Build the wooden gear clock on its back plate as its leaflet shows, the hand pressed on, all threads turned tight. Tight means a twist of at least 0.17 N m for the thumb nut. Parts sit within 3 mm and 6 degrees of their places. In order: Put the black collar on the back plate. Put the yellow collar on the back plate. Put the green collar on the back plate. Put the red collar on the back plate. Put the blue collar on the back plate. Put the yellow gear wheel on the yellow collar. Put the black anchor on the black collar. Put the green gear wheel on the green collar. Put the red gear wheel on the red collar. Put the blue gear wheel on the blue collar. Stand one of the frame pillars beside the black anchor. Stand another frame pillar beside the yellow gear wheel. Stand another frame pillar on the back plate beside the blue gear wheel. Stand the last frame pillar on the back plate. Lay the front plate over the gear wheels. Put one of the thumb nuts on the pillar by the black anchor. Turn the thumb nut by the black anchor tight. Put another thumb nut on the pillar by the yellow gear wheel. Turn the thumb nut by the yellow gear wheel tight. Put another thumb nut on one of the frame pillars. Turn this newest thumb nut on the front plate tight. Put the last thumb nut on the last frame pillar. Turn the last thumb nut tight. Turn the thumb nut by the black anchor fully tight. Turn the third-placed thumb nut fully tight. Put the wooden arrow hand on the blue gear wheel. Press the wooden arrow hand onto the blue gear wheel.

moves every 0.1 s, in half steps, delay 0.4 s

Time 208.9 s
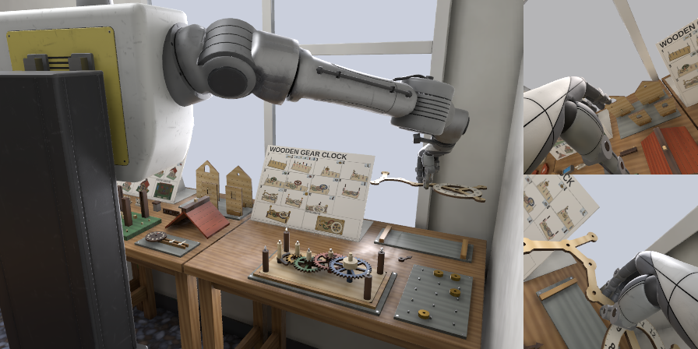C517 R618602536500600500508500600009t517539634i525564635m506564635r489547560e576527434 L427561593500600500467500406104t509510633i525388635m506387635r489387631e331493550

R380526457t501525489
R380526457503498501500t501526489
R380526457t501526489
R381524459t501525490
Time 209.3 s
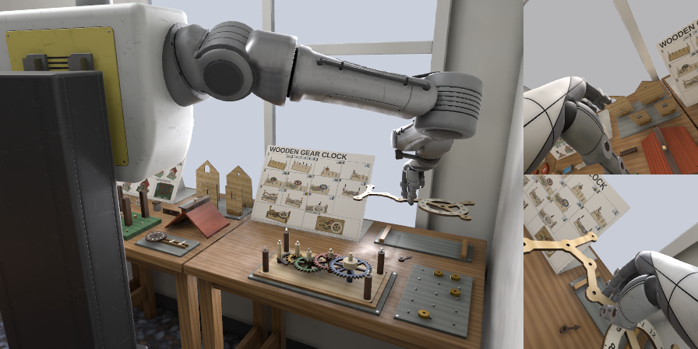C517 R599608523501600500508500600009t517539634i525564635m506564635r489547560e577526416 L427561593500600500467500406104t509510633i525388635m506387635r489387631e331493550

R383524458500500500500t501525490
R381526459t501525490
R383526458499498498500t501525490
R386524461t501525489
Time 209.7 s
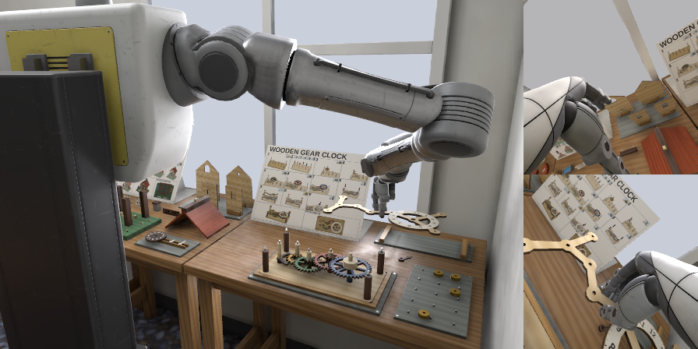C517 R572614513501600501507499600009t517539634i525564635m506564635r489547560e573533404 L427561593500600500467500406104t509510633i525388635m506387635r489387631e331493550

R396522463t501525489
R411522468500500500500t501525490m500488494
R436526477t500525490
R462526488t500525490
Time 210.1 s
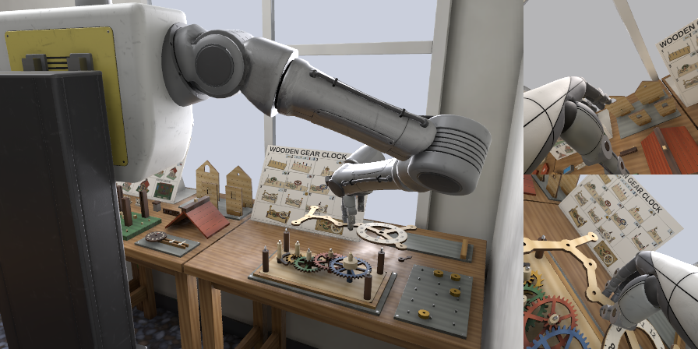C517 R552619506502600501507499600009t517539634i525564635m506564635r489547560e566546396 L427561593500600500467500406104t509510633i525388635m506387635r489387631e331493550

R485516495t500525490
Rt500525489
Rt500525489
Rt500525489
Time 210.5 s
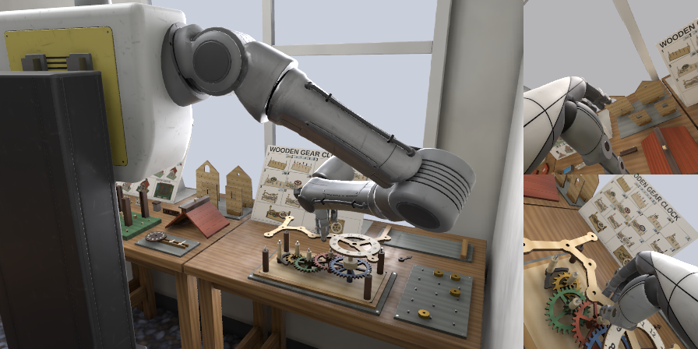C517 R536624500503600501507499600009t517539634i525564635m507564635r489547560e559556392 L427561593500600500467500406104t509510633i525388635m506387635r489387631e331493550

Rt500525490
Rt500525490
Rt500525490
R499500498t500525490
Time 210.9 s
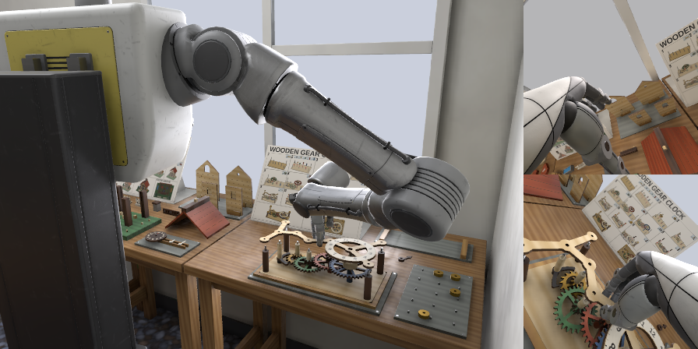C517 R535626500502600501507499600009t517539633i525564635m507564635r489547560e559557392 L427561593500600500467500406104t509510633i525388635m507387635r489387631e331493550

Rt500525490
Rt500525490
Rt500526490
Rt500526490
R499498498t500526489
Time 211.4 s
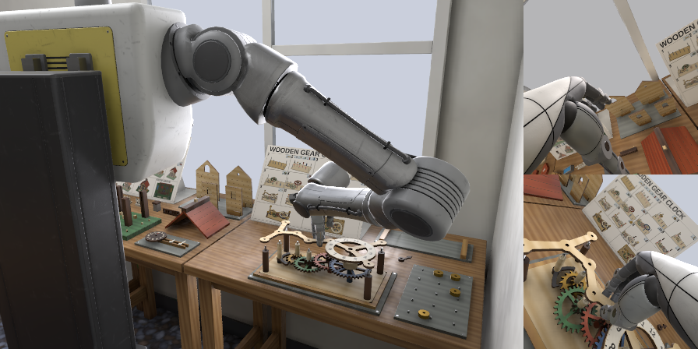C517 R535626500502600501507499600009t517538634i525564635m507564635r489547560e559557392 L427561593500600500467500406104t509510633i525388635m506387635r489387631e331493550

R500502500501500497500t500526489
R500504500t500526489
R500504500t500525489
R500504500t500525489
R499506498t500525490
